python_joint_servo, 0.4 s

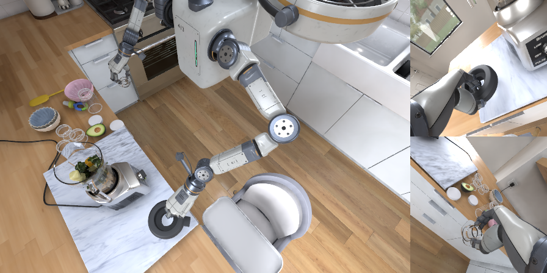R joints 97 111 -140 133 -164 37 -129, 284 -339 1062, 3 -15 -99, 100 10 1, 29, tips 14 23 124, 23 68 125, 7 66 125, -10 43 55, -22 42 51. L joints 31 77 -63 102 27 -31 61, 446 354 1041, 11 2 -99, -99 -5 -11, 18, tips 15 -31 124, 24 -64 124, 7 -63 124, -10 -43 56, -22 -42 51. Torso joints 812. Camera 478 535 1825, -34 -38 -86, -77 64 1
right.servo_j([1.691, 1.937, -2.441, 2.328, -2.869, 0.640, -2.249])
right.gripper.move(0.029)
right.move_thumb(0.014, 0.023, 0.124)
right.move_index(0.023, 0.068, 0.125)
right.move_middle(0.007, 0.066, 0.125)
right.move_ring(-0.010, 0.043, 0.055)
right.move_little(-0.022, 0.042, 0.051)
left.servo_j([0.536, 1.340, -1.097, 1.774, 0.477, -0.539, 1.062])
left.gripper.move(0.018)
left.move_thumb(0.015, -0.031, 0.124)
left.move_index(0.024, -0.064, 0.124)
left.move_middle(0.007, -0.063, 0.124)
left.move_ring(-0.010, -0.043, 0.056)
left.move_little(-0.022, -0.042, 0.051)
torso.move(0.812)

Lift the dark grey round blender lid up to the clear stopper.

right.servo_j([1.692, 1.937, -2.442, 2.327, -2.871, 0.640, -2.247])
right.gripper.move(0.014)
right.move_thumb(0.017, 0.046, 0.118)
right.move_index(0.021, 0.053, 0.121)
right.move_middle(0.006, 0.059, 0.123)
right.move_little(-0.021, 0.041, 0.051)
left.servo_j([0.471, 1.236, -1.044, 1.743, 0.257, -0.609, 1.264])
left.gripper.move(0.003)
left.move_thumb(0.020, -0.061, 0.112)
left.move_index(0.022, -0.049, 0.119)
left.move_middle(0.005, -0.049, 0.118)
